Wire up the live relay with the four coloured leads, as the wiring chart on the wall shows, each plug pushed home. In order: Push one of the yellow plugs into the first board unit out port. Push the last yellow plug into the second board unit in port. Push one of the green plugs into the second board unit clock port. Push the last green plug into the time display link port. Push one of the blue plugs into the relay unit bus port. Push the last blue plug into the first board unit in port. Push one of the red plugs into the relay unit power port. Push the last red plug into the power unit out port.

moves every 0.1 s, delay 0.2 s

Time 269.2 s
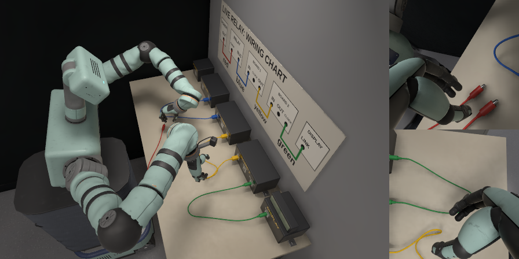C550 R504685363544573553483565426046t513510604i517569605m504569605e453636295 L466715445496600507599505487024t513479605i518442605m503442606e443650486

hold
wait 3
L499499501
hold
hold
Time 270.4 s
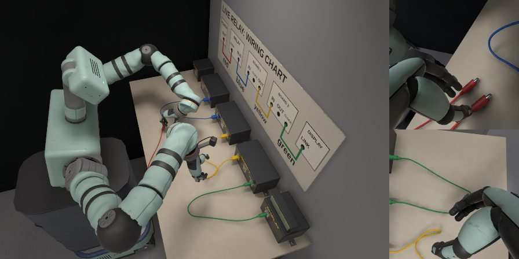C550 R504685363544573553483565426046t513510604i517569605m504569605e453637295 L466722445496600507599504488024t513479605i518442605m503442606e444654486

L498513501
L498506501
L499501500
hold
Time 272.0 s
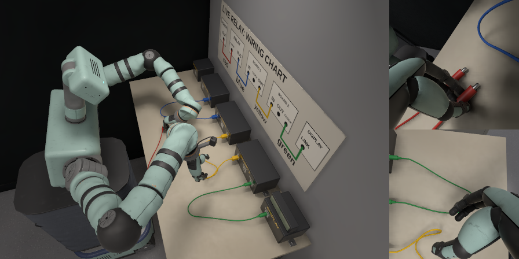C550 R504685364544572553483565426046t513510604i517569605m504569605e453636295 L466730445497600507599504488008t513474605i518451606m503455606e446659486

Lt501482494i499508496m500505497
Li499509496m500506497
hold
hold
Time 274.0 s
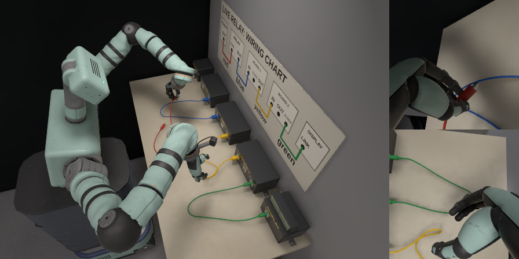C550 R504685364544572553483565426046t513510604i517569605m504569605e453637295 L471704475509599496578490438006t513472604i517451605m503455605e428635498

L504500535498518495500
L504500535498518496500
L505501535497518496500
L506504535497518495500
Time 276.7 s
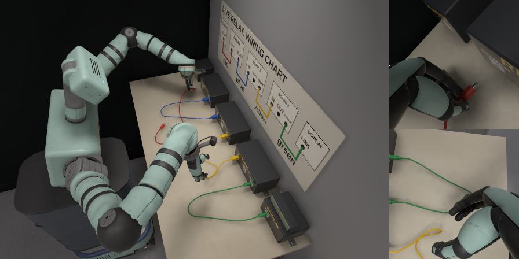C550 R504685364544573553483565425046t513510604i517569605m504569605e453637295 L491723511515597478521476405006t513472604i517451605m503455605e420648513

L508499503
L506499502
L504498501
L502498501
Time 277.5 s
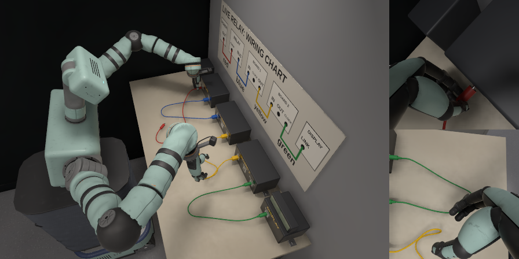C550 R503685364544572553483565426046t513510604i517569605m504569605e453637295 L498723514516596478518475405006t512472604i517451605m503455605e425651511

L506499501
L507499502
L508498503
L508499502
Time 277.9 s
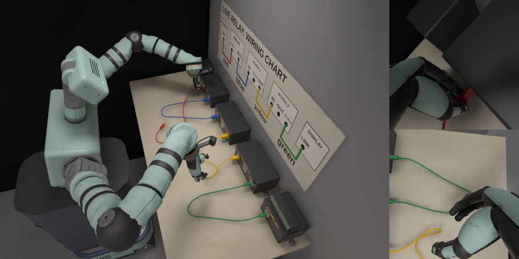C550 R503685364544572553483565426046t513510604i517569605m504569605e453636295 L500723514516596478518475405006t511472604i517451605m502455605e426652510

Lt505484494
Lt505484494i500509497m502507497
hold
hold
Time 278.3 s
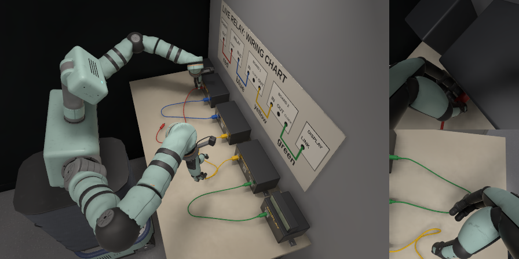C550 R503685364544572553483565426046t513510604i517569605m504569605e453636295 L501723515516596478518475405006t510472604i517452604m502454606e427652509

L503499500
L500499499
L498499499
L497499499
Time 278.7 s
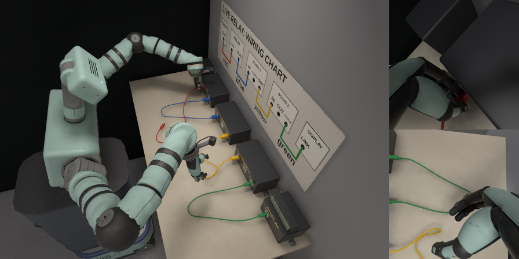C550 R503685364544572553483565426046t513510604i517569605m504569605e453636295 L501723515516596478518475405006t511472604i517452605m503454606e427652509

hold
L498498499
Lt501484494
Lt500486495i500508497m500505497
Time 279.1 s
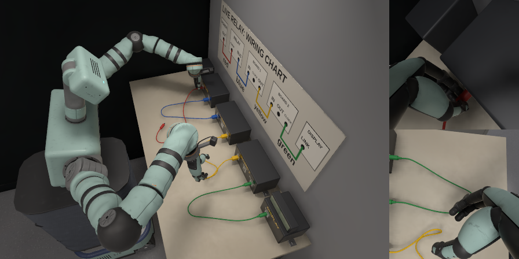C550 R504685364544573553483565426046t513510604i517569605m504569605e453636295 L500723514516596478518476405006t512472604i517451605m504454606e426652510

Lt500489497i500507498m500505498
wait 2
L497498500t500487496
Lt500486495i500509497
Lt500484494i500510496m501506497
L498499499t500483494
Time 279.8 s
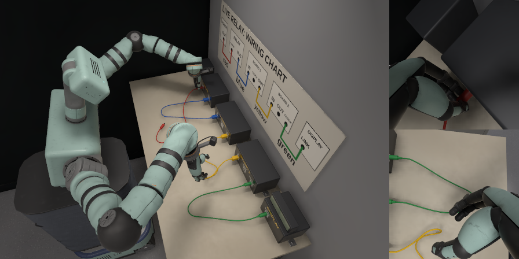C550 R504685364544573553483565426046t513510604i517569605m504569605e453637295 L500723514516596478518476405006t512472604i517451605m503455606e426651510

hold
Lt500492497i499505498m500503498
Lt500501500i499500500m499500500
Li500499500m499499500
Lt500501500i500498500m500498500
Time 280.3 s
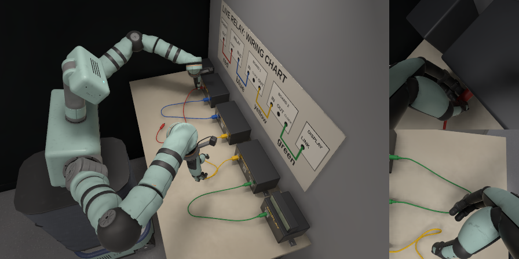C550 R504685364544573553483565426046t513510604i517569605m504569605e453637295 L500723514516596478518476405006t513472604i518451605m504454606e426651510

Lt500502500i500498500m500497500
Lt500503500i500497500m500497500
Lt500507500i500493500m500489500
Lt500505500i500494500m500491499
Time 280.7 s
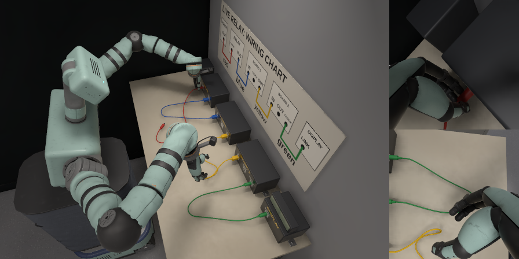C550 R504685364544573553483565426046t513510604i517569605m504569605e453637295 L500723514516596478518475405011t513475605i518449605m503452606e426651510

Lt500502500
hold
hold
hold
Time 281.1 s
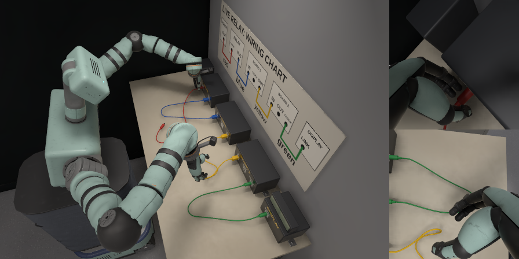C550 R504685364544573553483565426046t513510604i517569605m504569605e453637295 L500723514516596478518475405024t513479605i518443605m503442605e426651510

L497493501
L493484502
L487474500
L480467497
L475466489500498501500
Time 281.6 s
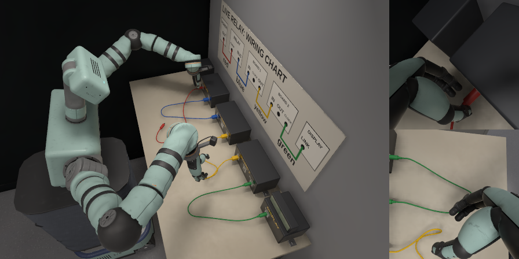C550 R504685364544573553483565426046t513510604i517569605m504569605e453637295 L498719515516596478518476405024t513479605i518442605m503442605e424649511

L472470479501493502500
L472480469502489504500
L474491461503486505500
L476497458504484505500
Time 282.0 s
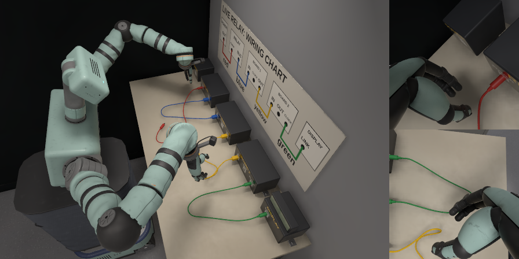C550 R503685364544573553483565426046t513510604i517569605m504569605e453636295 L487706508517597481525477406024t513479605i518442605m503442605e416640513

L476500458504483505500
L476500458503483505500
L476500458503483505500
L477500457503483505500
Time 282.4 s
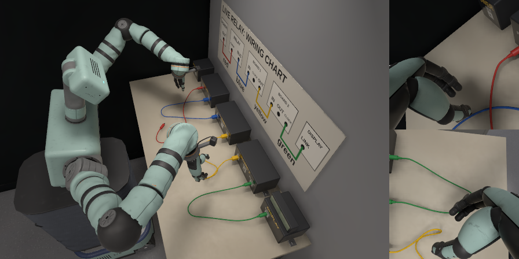C550 R504685364544573553483565426046t513510604i517569605m504569605e453636295 L477705490514598490548484413024t513479605i518442605m503442605e418635507

L477500457503483505500
L477501458504483505500
L476501458504483505500
L476501458503484505500
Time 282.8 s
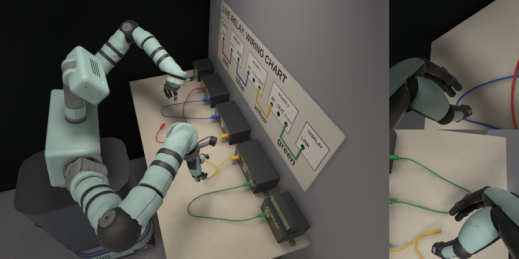C550 R504685364544573553483565426046t513510604i517569605m504569605e453636295 L467706472510600499569492428024t513479605i518442605m503442605e425634500

L477502459503484505500
L480508464502485504500
L484516472501488503500
L489521483501492503500e514519493
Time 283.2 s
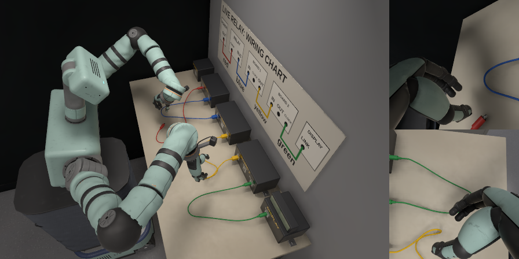C550 R504685364544573553483565426046t513510604i517569605m504569605e453636295 L457707454503600506584501446024t513479605i518442605m503442605e434637492

L494521493
L498514498
L498505500
hold
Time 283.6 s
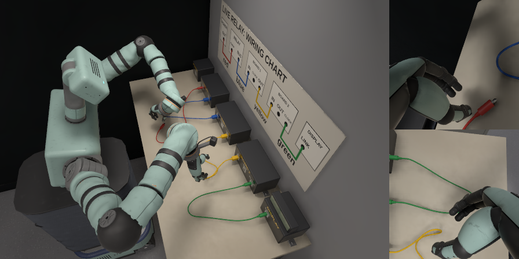C550 R504685364544573553483565426046t513510604i517569605m504569605e453636295 L453716448499600508589505455024t513479605i518442605m503442605e440645488

L499499500
hold
L499505501
L499516501
L499522500
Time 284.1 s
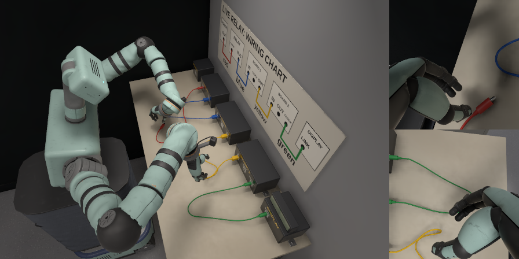C550 R504685364544572553483565426046t513510604i517569605m504569605e453636295 L453717448499600508589505455024t513479605i518442605m503442605e440646488

L499522500
L499519501
L498515501
L498510500
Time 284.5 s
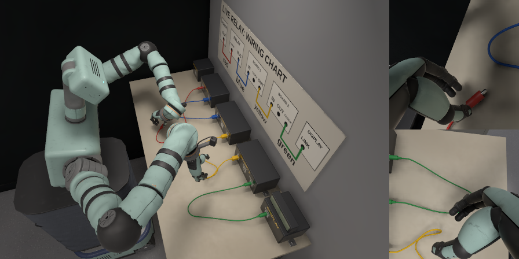C550 R504685364544573553483565426046t513510604i517569605m504569605e453636295 L453726448498600508589505455024t513479605i518442605m503442605e442652488

L499504500499501499500
L499501501
L499500501500500500500t499501500
hold
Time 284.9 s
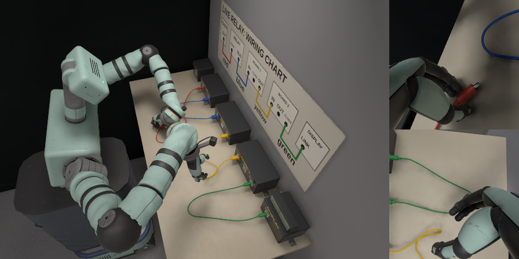C550 R504685363544572553483565426046t513510604i517569605m504569605e453636295 L453730448499600507589504454023t513478604i518442605m503442605e443655488

Lt499496500i500505500m500504500
hold
Li500505500m500504500
Lt500496500i500505500m500505500
